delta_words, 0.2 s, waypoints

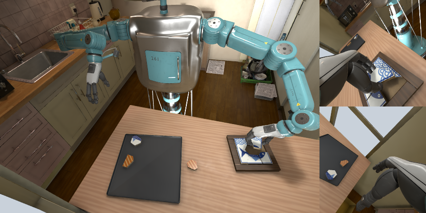R -315 472 576, 0 100 0, -28 0 -96, 96, tips 15 -12 123, 21 106 124, 4 106 125. L 378 693 409, 3 100 1, 98 -2 -22, 37, tips 15 -18 124, 21 -72 125, 4 -69 125. Base. Camera 765, -7 71 70, 100 10 0

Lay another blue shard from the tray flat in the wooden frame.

R right 0 L right 17 down 5 ccw 9 close 15t501493500i500504499m500501500 B500500500
